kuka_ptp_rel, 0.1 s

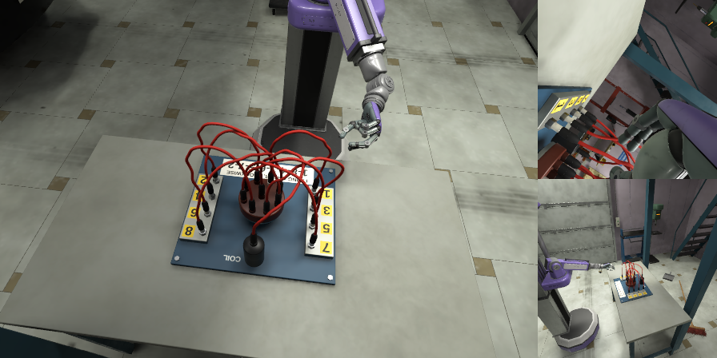R joints -26 64 4 -110 -47 36, 645 99 153, 58 -81 -10, 81 58 1, 28, tips 15 26 122, 23 69 123, 7 69 123, -8 32 78, -18 32 70. Torso joints 715. Base. Camera 1277 -67 823, -57 -5 -82, -12 99 2

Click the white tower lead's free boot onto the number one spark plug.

END
